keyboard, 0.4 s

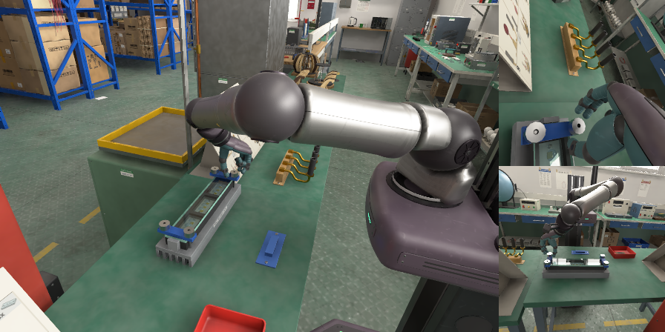R -27 461 781, 0 100 -1, 80 1 59, 38, tips 15 20 124, 24 73 126, 6 74 125, -10 40 66, -21 39 59. Base. Camera 1376, 2 49 87, 100 -4 0

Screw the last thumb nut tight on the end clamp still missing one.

> f2 w1 q44
